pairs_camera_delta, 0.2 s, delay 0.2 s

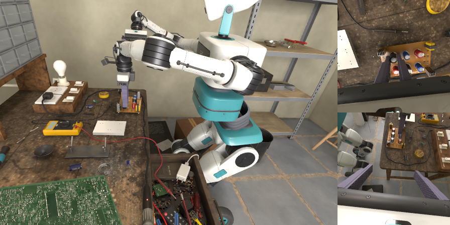R -200 -321 1123, -3 99 -12, -99 -5 -10, 128. L -210 -45 921, -9 85 51, -7 -52 85, 20. Base. Camera 486, 9 -85 -51

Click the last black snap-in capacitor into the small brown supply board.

R: position x=+0 y=+0 z=+0 grip=+1 | L: position x=-2 y=+13 z=+8 rotation rx=+0.0 ry=+0.1 rz=-0.1 grip=-20 | base forward=+0 left=+0 turn_left=+0.0
